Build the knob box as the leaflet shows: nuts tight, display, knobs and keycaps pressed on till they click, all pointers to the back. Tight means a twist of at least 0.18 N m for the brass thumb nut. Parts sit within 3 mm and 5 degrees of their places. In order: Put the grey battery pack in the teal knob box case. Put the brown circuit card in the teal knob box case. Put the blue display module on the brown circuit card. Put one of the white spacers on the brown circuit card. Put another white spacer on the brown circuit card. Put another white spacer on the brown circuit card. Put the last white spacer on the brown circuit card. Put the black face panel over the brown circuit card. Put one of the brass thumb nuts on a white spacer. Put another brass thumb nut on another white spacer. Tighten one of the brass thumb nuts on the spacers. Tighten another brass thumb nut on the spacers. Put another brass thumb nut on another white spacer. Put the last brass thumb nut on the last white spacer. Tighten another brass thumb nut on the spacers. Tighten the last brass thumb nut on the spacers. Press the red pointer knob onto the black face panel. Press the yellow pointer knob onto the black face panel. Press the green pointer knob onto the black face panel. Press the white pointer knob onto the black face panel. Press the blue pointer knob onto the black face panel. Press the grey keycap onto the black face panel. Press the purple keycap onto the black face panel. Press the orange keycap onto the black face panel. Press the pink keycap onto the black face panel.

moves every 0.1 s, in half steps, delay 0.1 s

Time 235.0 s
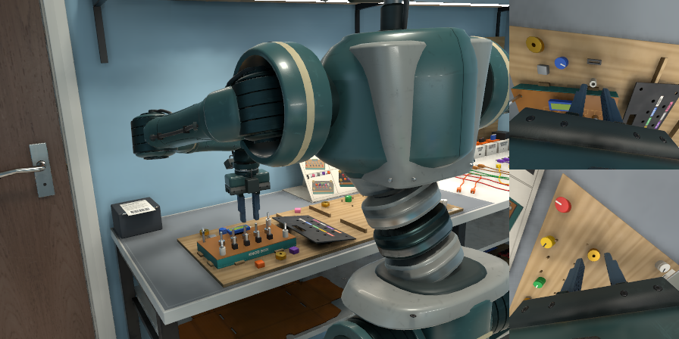C513 R605599576501600501597499476038e650524520 L489598517500600499593500537027e446528457

hold
hold
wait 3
L496512502
L493524502501502501500
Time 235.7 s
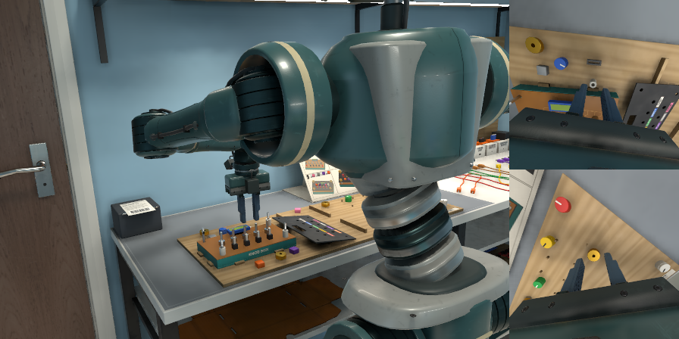C513 R605600576501600501597499476038e650524520 L489598517500600499593500536027e446527458

L494530500
L497528500
L500520500
L500512500
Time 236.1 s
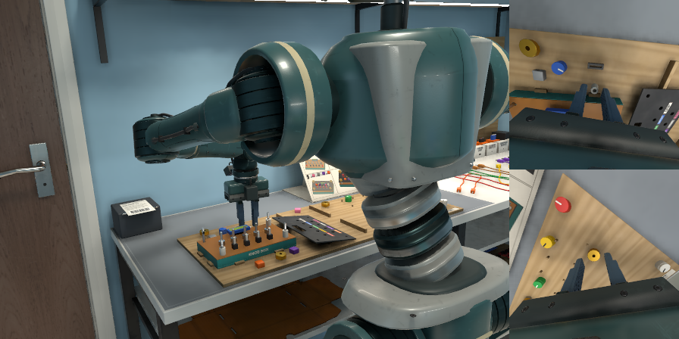C513 R605599576501600501597499476038e650524520 L488603517500600500593500536027e447530457

hold
hold
L500500500500500500473
hold
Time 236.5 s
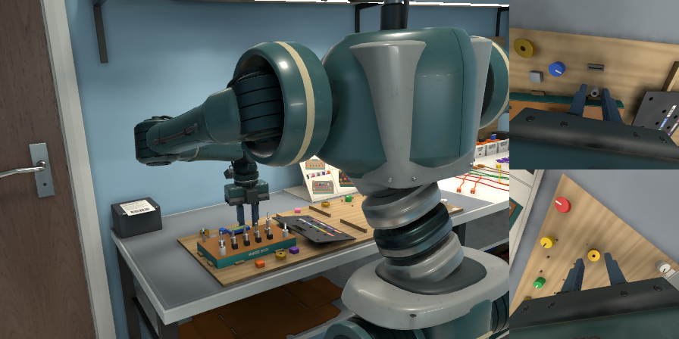C513 R605599576501600501597499476038e650524520 L488605517500600500593500536027e447531457

hold
hold
hold
hold
L500472500
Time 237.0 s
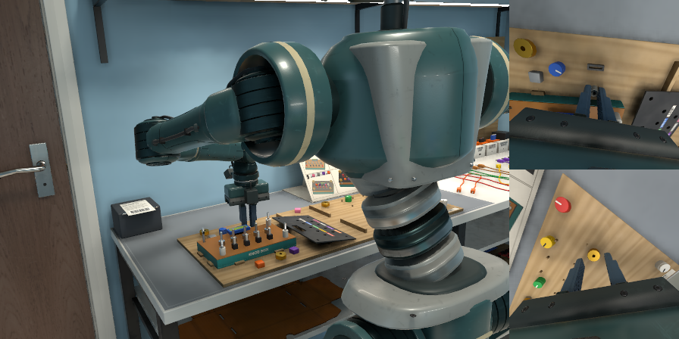C513 R605599576501600501597499476038e650524520 L488605517500600500593500536013e447531457

L500448500
L494442495
L484452482
L460456464
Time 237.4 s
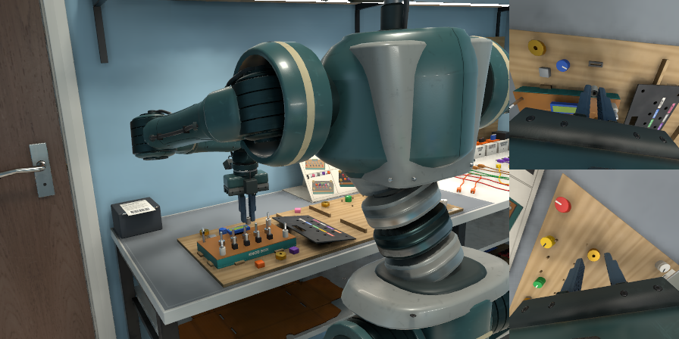C513 R605600576501600501597499476038e650524520 L487597517499600500593500536013e445527457

L441458446e448466442
L427462434499500499500
L424468429
L424474429
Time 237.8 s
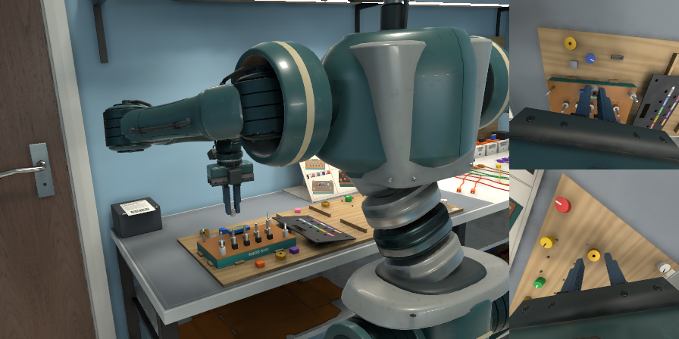C513 R605599576501600501597499476038e650524520 L476588506499600500593500536013e435521445

L427478434
L448490453
L469500472
L488504489
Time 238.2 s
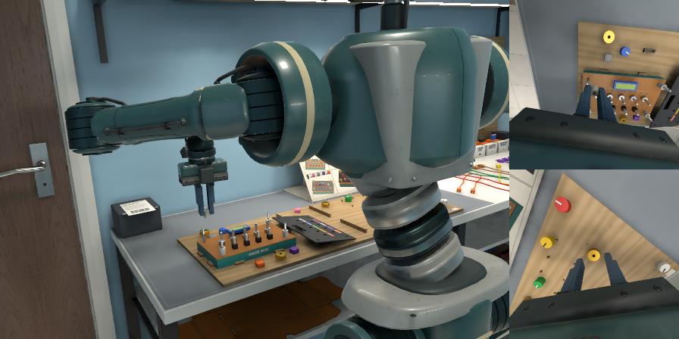C513 R605599576501600501597499476038e650524520 L462583493500600500593500536013e427519428

L496504496
hold
hold
hold
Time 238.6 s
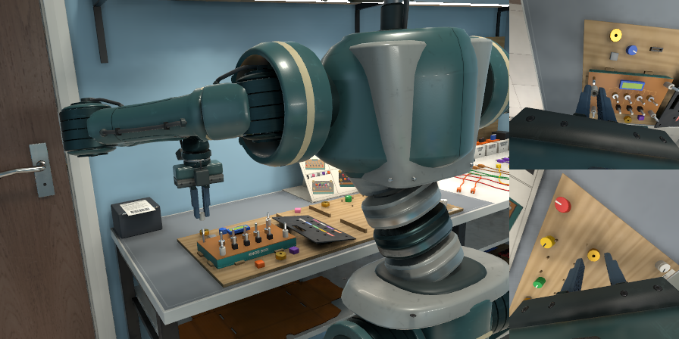C513 R605599576501600501597499476038e650524520 L461584492499600500593501536013e427519426

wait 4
L500516500500502500500
L500530500
L500530500499502499500
L500518500
L500512500
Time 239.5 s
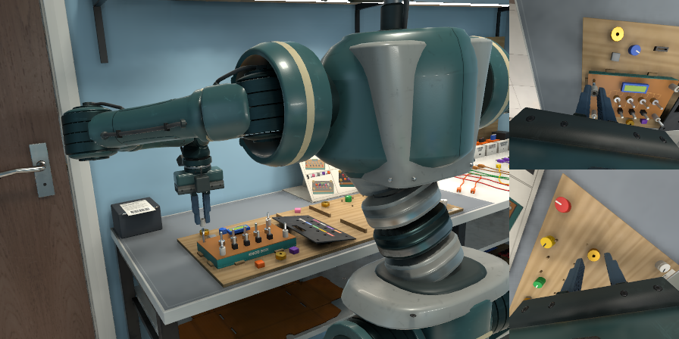C513 R605600576501600501597499476038e650524520 L461589492500600499594501535013e427521427

L500512500
hold
hold
hold
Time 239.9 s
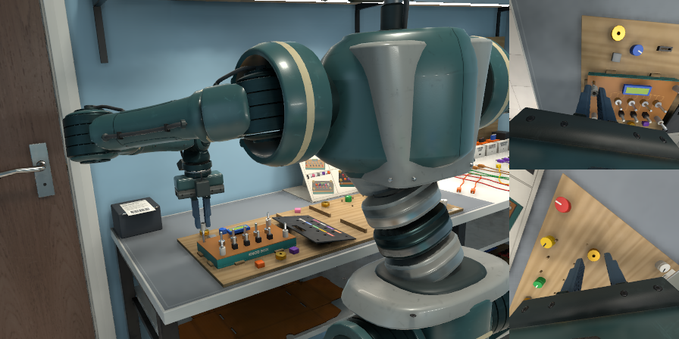C513 R605599576501600501597499476038e650524520 L461591492500600499594500534013e427522427

L499510499
L499520499
L499520499
L500512500
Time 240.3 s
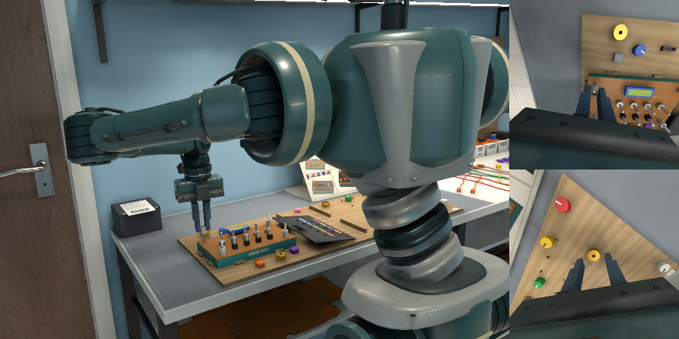C513 R605600576501600501597499476038e650524520 L461593491500600499594500534013e428523427

hold
hold
hold
L500514500e500496503
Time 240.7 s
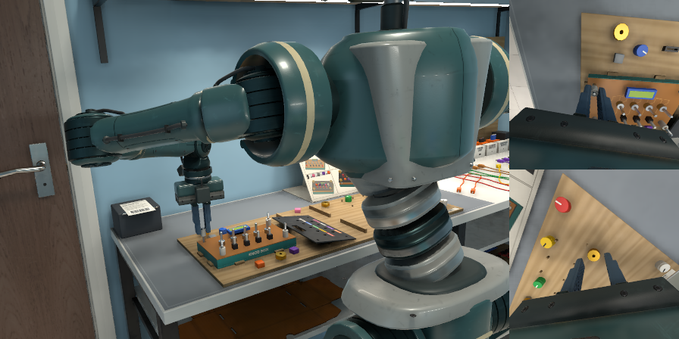C513 R605599576501600501597499476038e650524520 L461594491500600499594500534013e428523427

L500526500e502504504
L500524500
L500514500
L500506500
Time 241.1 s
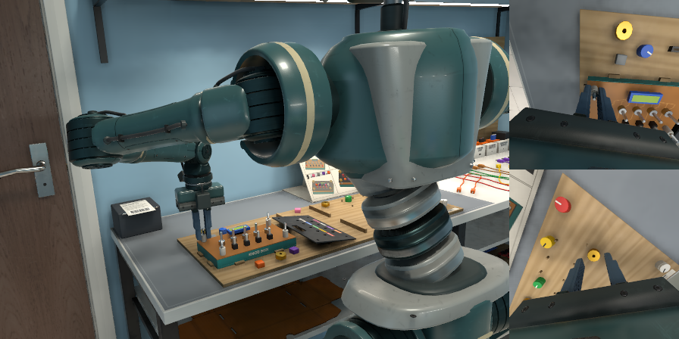C513 R605600576501600501597499476038e650524520 L461598491500600499594500534013e428524428

hold
hold
L500502500500500500515
L500502500500500500508
hold
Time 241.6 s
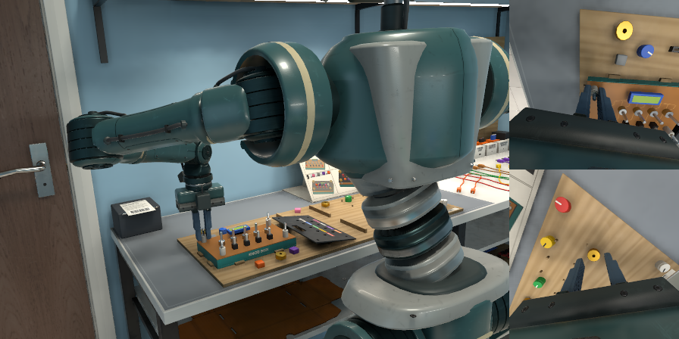C513 R605599576501600501597499476038e650524520 L461599491500600499594500534014e428524428

hold
L500490500
L500470500
L500454500
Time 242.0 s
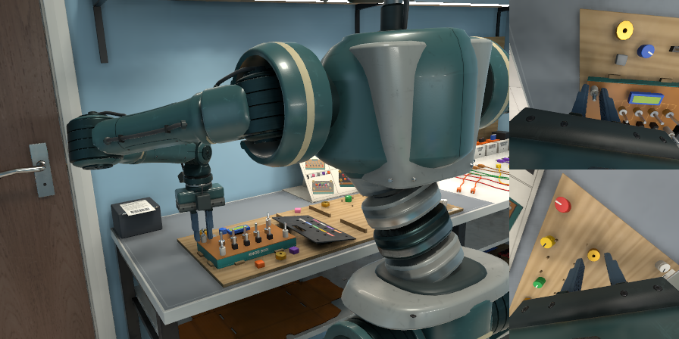C513 R605600576501600501597499476038e650524520 L461598491500600499594500534021e428524427

L500450500
L509458502500500500506
L523470507
L552480517500498503521
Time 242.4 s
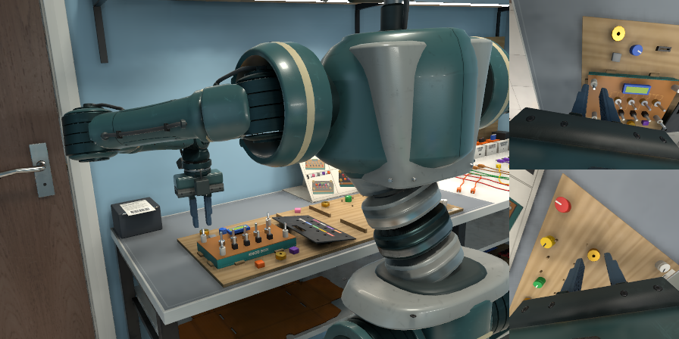C513 R605599576501600501597499476038e650524520 L461589491500600499594500534021e427521427

L581490527497496506500e526498570
L605496533496494507523e541498594
L611500536497494506500
L612500537497494506523
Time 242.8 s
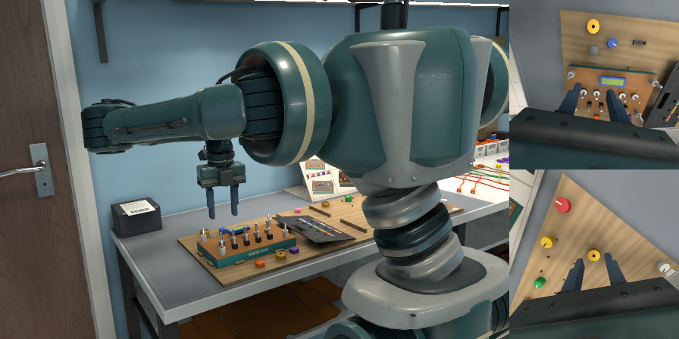C513 R605599576501600501597499476038e650524520 L476586497497600498593504537051e432520440

L612500537497496506500
L614500536497496506523
L614500536497494506500
L611504536497494506519e591502575
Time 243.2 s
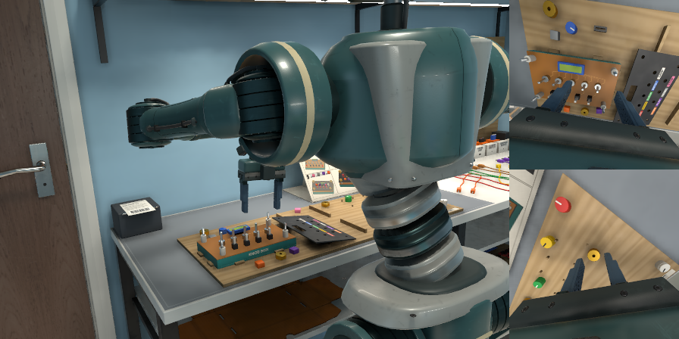C513 R605600576501600501597499476038e650524520 L500586505493600496591508540083e447522460

L611510536500494506500
L604522535500496506500
L596538531499496504500
L575544525500496503500
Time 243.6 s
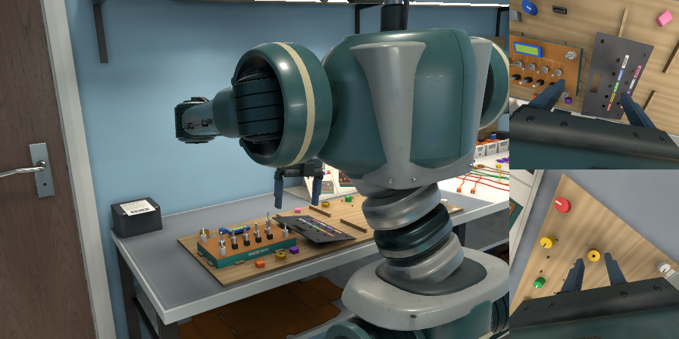C513 R605599576501600501597499476038e651524520 L523588512488599494589513544102e467524474

L546540515501498501500
L517528508
L504514504
L501502501500500500500
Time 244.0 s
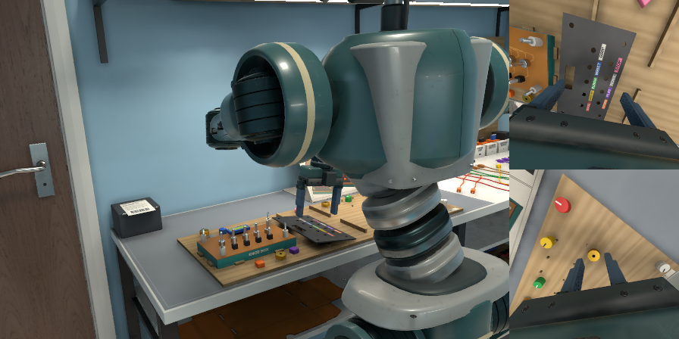C513 R605599576501600501597499476038e651524520 L534596516487599493588515545102e480529478

hold
L500500500
hold
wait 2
L499510499
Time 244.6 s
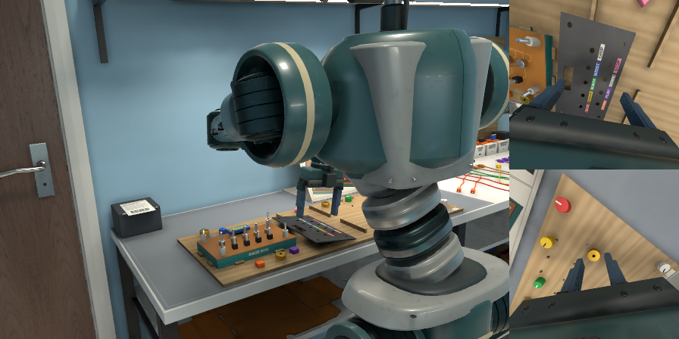C513 R605600576501600501597499476038e650524520 L534597516487599493588515545102e481530478

L497522497500500497500
L496528499
L496526499
L497522500e501504499
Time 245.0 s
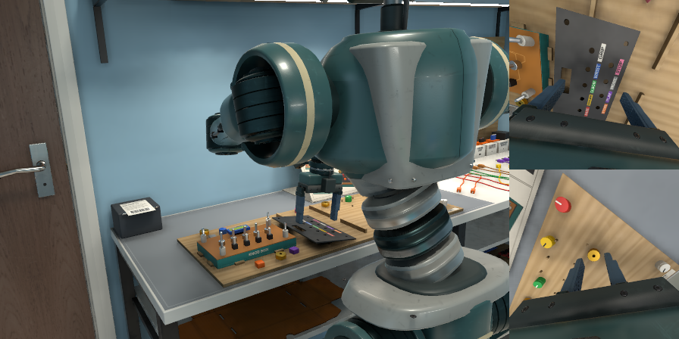C513 R605599576501600501597499476038e650524520 L533601516488599493588514545102e480532478

L499518499499500499500
L499512499
L499510499
hold
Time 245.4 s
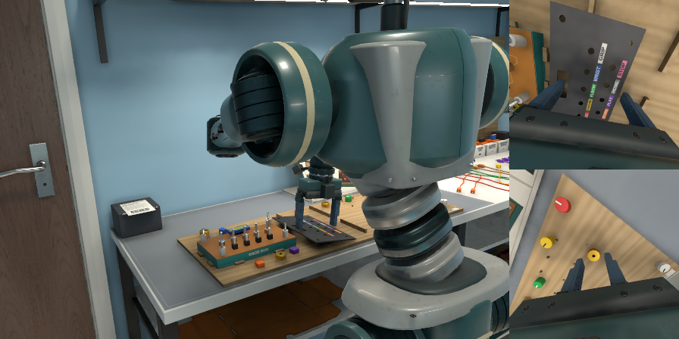C513 R605600576501600501597499476038e650524520 L533604515489599492588514545102e480533477

hold
L500500500500500500478
hold
hold
hold
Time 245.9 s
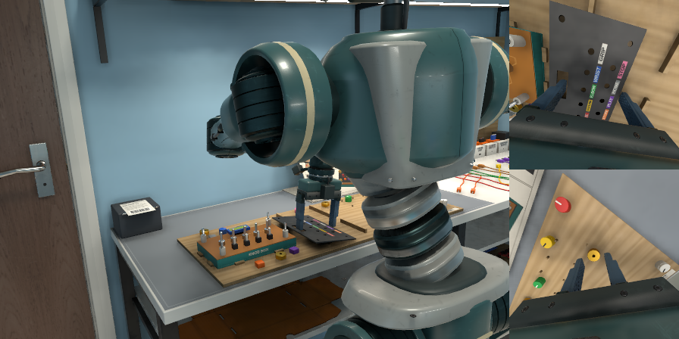C513 R605600576501600501597499476038e650524520 L533605515489599492588514545094e480533477

hold
hold
L500468500
L500438500
L500432500
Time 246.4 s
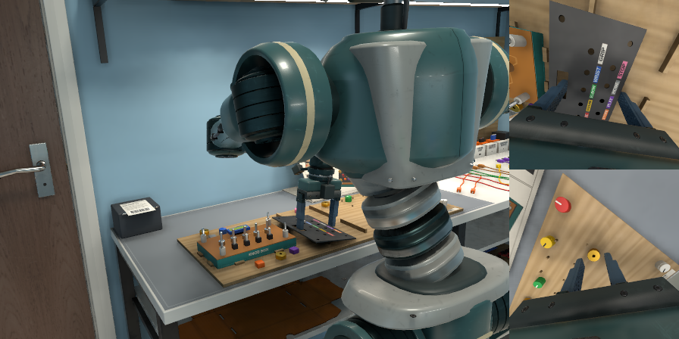C513 R605600577501600501597499476038e650524520 L533603515489599492588514545093e480532477

L497444497500502500500
L488446492499514499500
L474446484497526497500
L456464477497540494500e447474484
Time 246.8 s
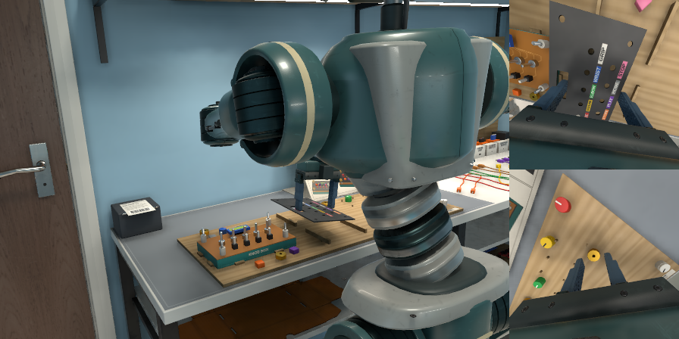C513 R605600577501600501597499476038e650524520 L532590515489599493590513542093e476526478

L445484469495552493500e432480473
L440498465494558492500e430490466
L440500465494560492500e432492462
L439500466497560492500
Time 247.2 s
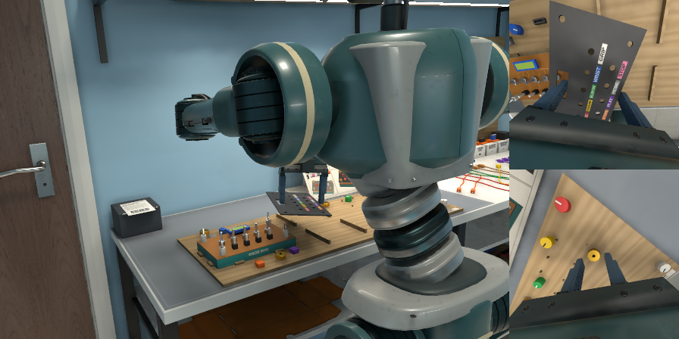C513 R605600576501600500597499476038e650524520 L521585509492599494599509508093e463522472

L439500466498560493500
L439500466498560493500
L440500465498560493500
L440500465498560493500
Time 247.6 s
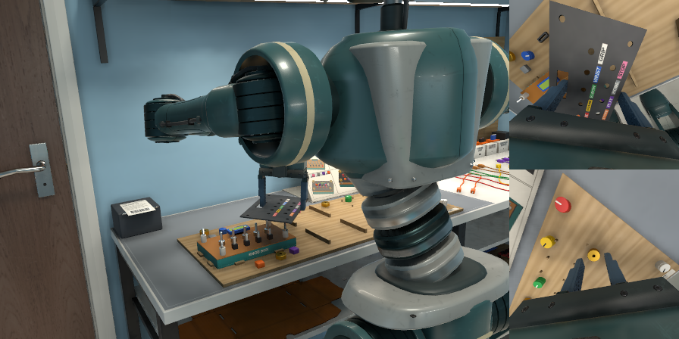C513 R605600576501600501597499476038e650524520 L509585502495600496594503465093e450521463

L440500465500560494500
L437500465500560494500
L439500466500558494500e453488436
L452500473500548494500e464484448
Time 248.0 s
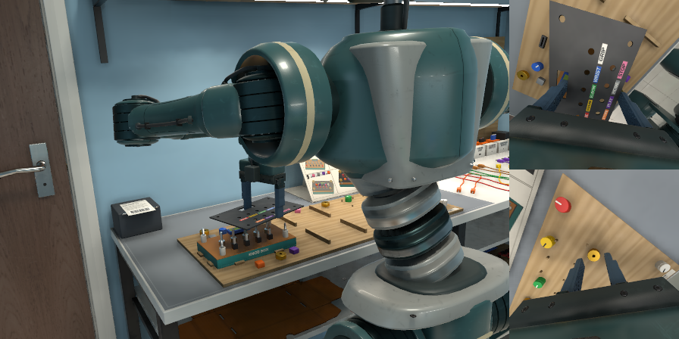C513 R605600576501600501597499476038e650524520 L496585494498600497570499428093e438520450

L467502480501534496500e478490464
L483514490501518499500e489506479
L493526496
L499526499
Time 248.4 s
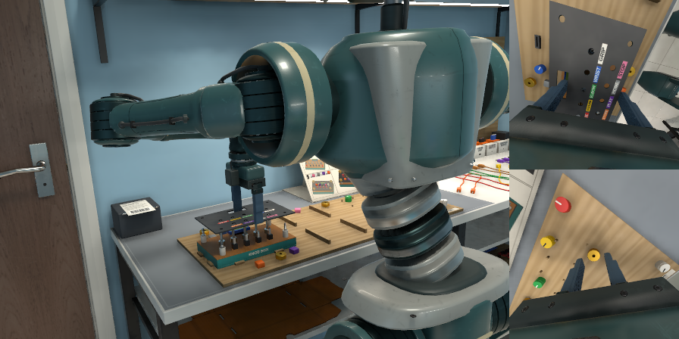C513 R605599577501600501597499476038e650524520 L489586490501600498549498413093e433518442

hold
hold
L500500500
hold
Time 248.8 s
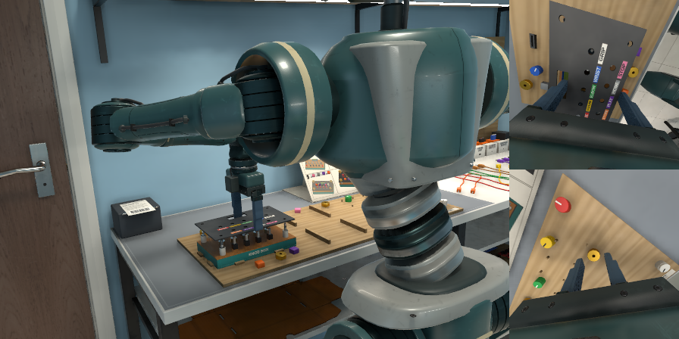C513 R605599576501600501597499476038e650524520 L488589489501600498549498413093e433520441

L500500500500502500500
hold
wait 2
L500504500
L499508501499498501500
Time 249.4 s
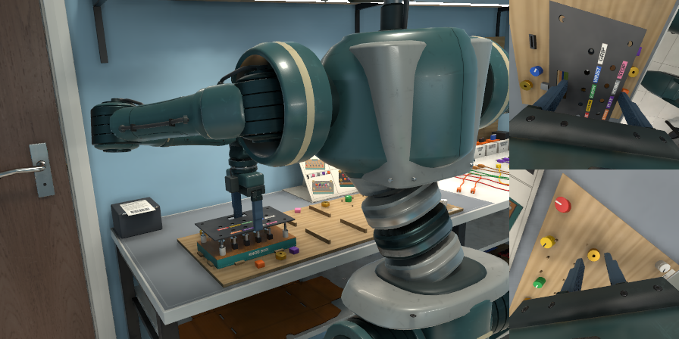C513 R605600576501600501597499476038e650524520 L488589489501600498548498412093e433520441

L500510500
L501506501
L501508501
L499510501
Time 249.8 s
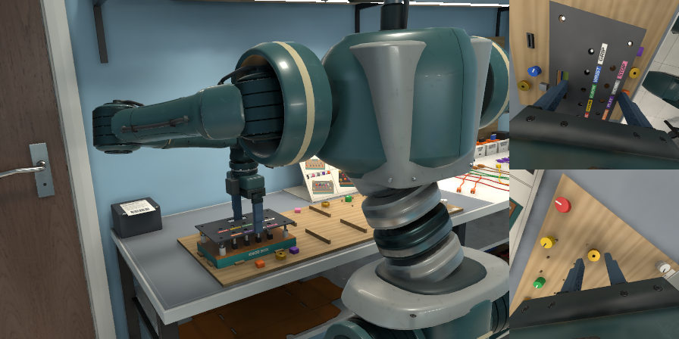C513 R605600576501600501597499476038e650524520 L488591489500600498549498413093e434521442

L500508500
hold
L500500500
hold
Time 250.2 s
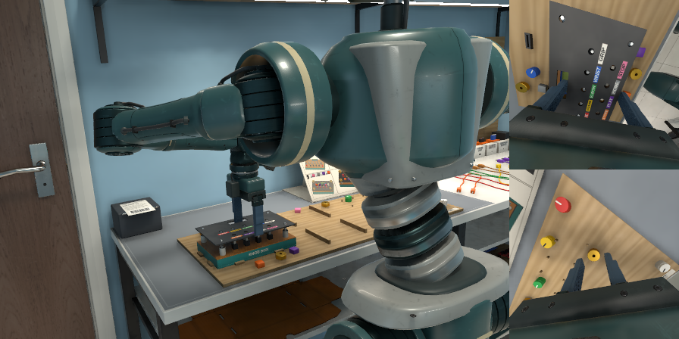C513 R605600576501600501597499476038e650524520 L488593490500600498549498413093e434522442

L500502500
L500510500
L499518499
L499518499
L500512500
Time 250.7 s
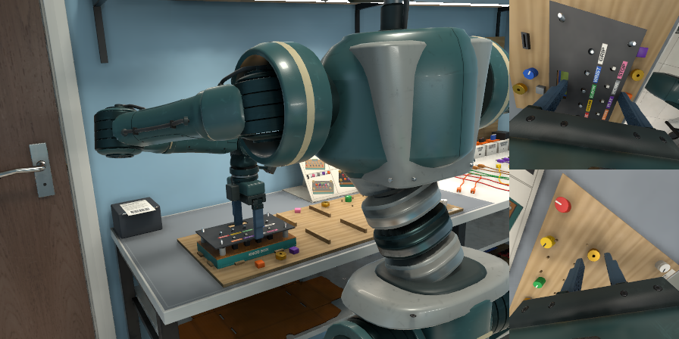C513 R605600576501600501597499476038e650524520 L488595489501600498549498413093e434523442

hold
hold
L499498499
L499492499
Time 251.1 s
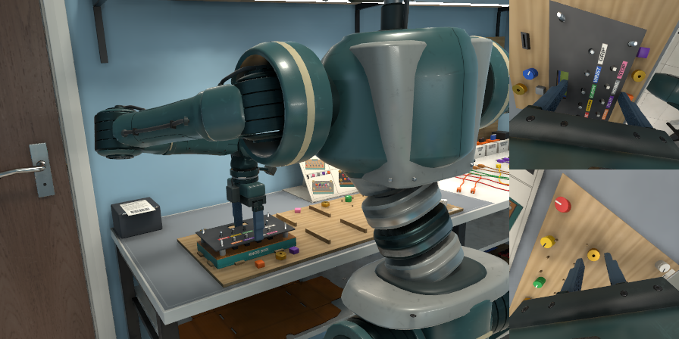C513 R605599576501600501597499476038e650524520 L488595490500600499549499413093e434523442

L499494499499500499500
L500498500
L500506500
L500510500
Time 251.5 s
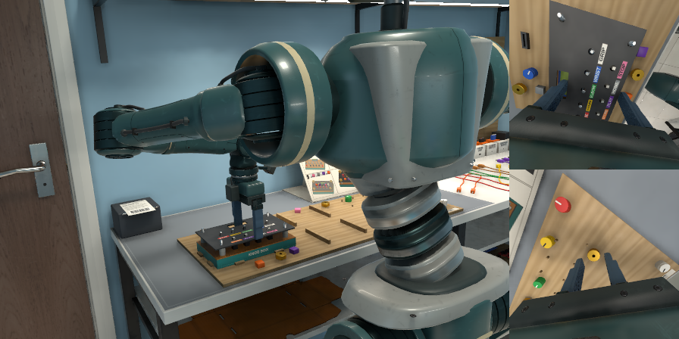C513 R605599576501600501597499476038e650524520 L488595489501600498549498413093e434523442

hold
hold
hold
L500498500
L501492501
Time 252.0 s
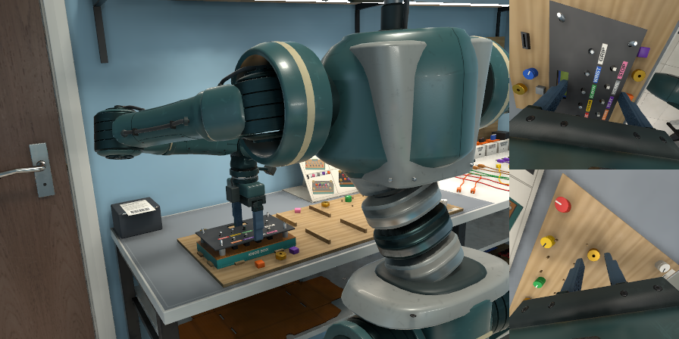C513 R605599576501600501597499476038e650524520 L488595490500600499549499413093e434523442

L500494503
L500500503
L500506500
L500510500
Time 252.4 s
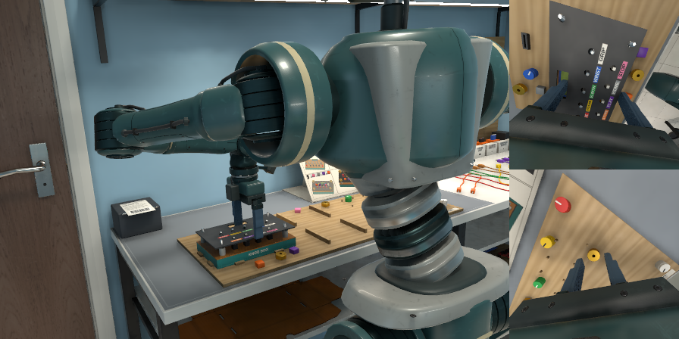C513 R605599576501600501597499476038e650524520 L488595490501600497549497413093e434523442

hold
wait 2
L501500499
L501494499500498500500
L501494499
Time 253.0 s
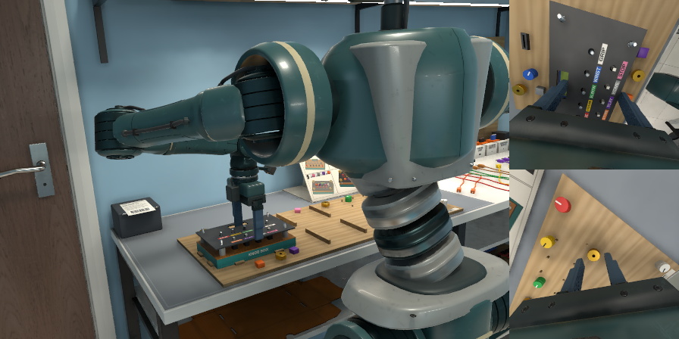C513 R605600576501600501597499476038e650524520 L489595490501600498549498413093e434524442

L501498499
L500506500
L500510500
L500508500
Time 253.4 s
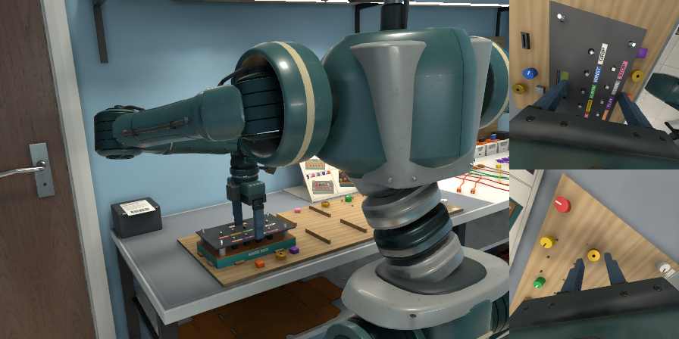C513 R605599576501600501597499476038e650524520 L489595489501600498549498413093e434524442

hold
hold
L500502500500500500514
L500502500500500500508
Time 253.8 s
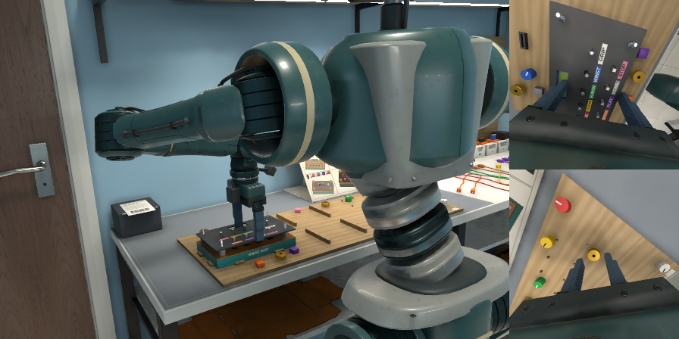C513 R605599576501600501597499476038e650524520 L489596490501600498549498413093e434524442

hold
hold
L500496500
L500480500
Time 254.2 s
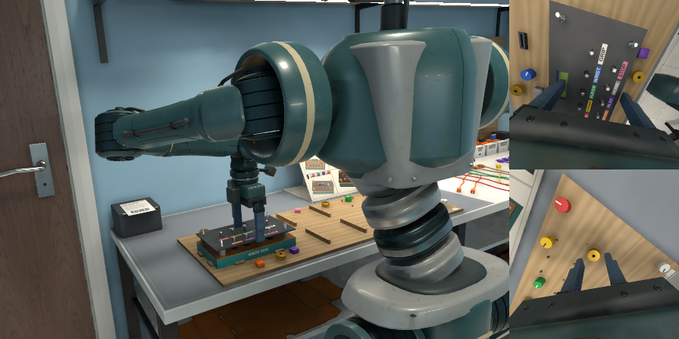C513 R605599576501600501597499476038e650524520 L489596490501600498549498413101e434524442

L501464499500498500473
L510464492500488500500e499480501
L519472485500472500460e502486504
L537482471500446503460e505498510
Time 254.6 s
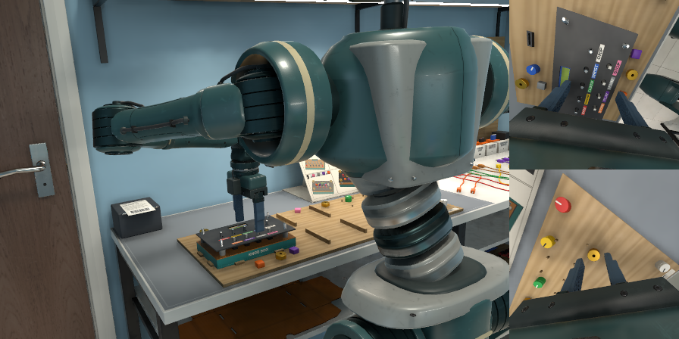C513 R605599576501600501597499476038e650523520 L490590489501600498554498416079e434521442

L553490459500422503464e509512514
L563496452501410501500e515520519
L561500453501410501500e517526520
L549500461501426501500e517520520
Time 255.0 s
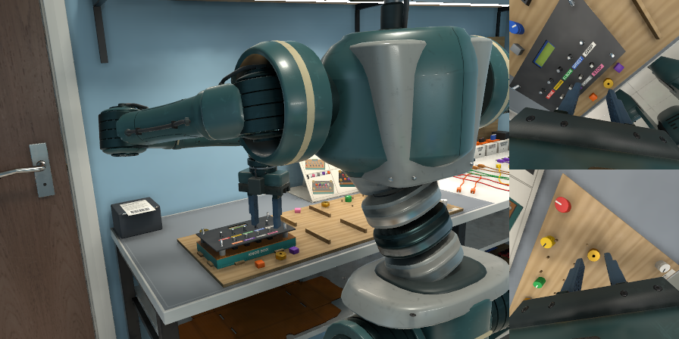C513 R605600576501600501597499476038e650523520 L501588480500600499591500458043e435523444

L536504473500444500500e513518515
L519522485500468500500
L507540495
L501550499
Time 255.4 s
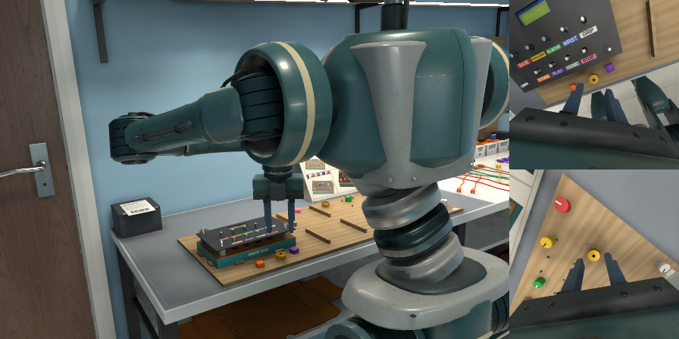C513 R605599576501600501597499476038e650524520 L507591475500600500600500490038e438527448

L499550499
L499530501
L500512500
L500500500
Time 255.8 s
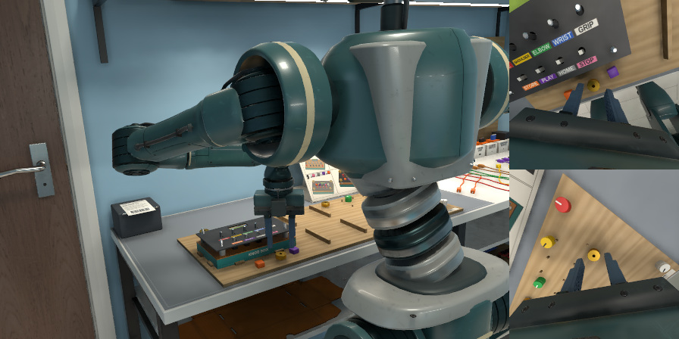C513 R605599576501600501597499476038e650524520 L507599475500600500599500490038e439532447

hold
hold
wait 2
L499514501500490500500
L496526502500482500500
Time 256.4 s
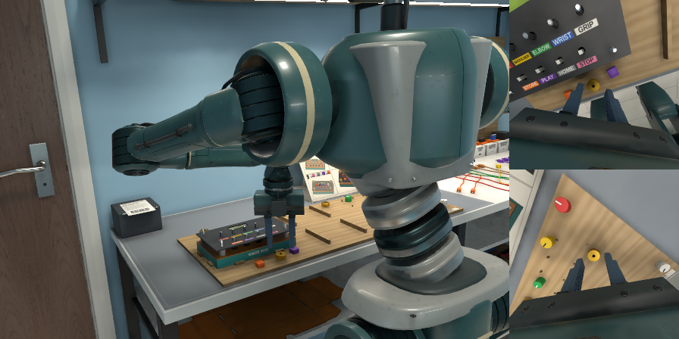C513 R605599576501600501597499476038e650524520 L507599475500600500600500490038e439533447

L497532500
L499528501500496500500
L500520500
L500512500
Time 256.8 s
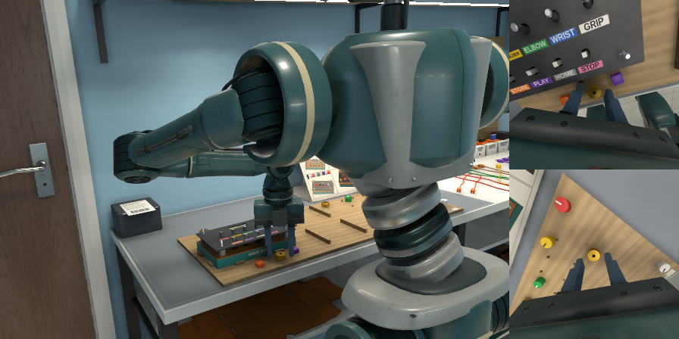C513 R605599576501600501597499476038e650524520 L507605476500600500600500498038e440536446

L500504500
hold
L500498500500500500462
hold
